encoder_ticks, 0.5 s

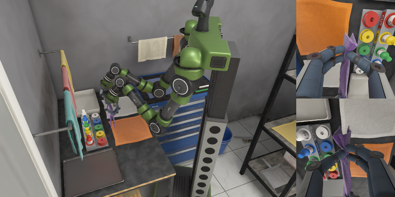R joints -9 24 101 14 -85 162, 631 -106 187, 2 1 -100, -86 -52 -3, 0, tips 0 -9 142, 12 9 144, -12 9 144. L joints -28 17 111 -34 -100 -138, 539 54 187, 3 2 -100, 88 48 3, 1, tips 0 9 142, 12 -9 144, -12 -9 144. Torso joints 713. Base. Camera 104 1129 1104, 15 -80 -58, -98 -18 0
1946,2316,3198,2212,1078,3889,0,0,-9,142,12,9,144,-12,9,144,1732,2242,3311,1656,914,475,1,0,9,142,12,-9,144,-12,-9,144,713,0,0,2048

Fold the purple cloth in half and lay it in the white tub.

2049,2355,3143,2270,1107,3826,0,0,14,128,12,-10,135,-12,-10,135,1660,2343,3162,1612,949,538,0,0,-15,127,12,11,134,-12,10,135,713,0,0,2048
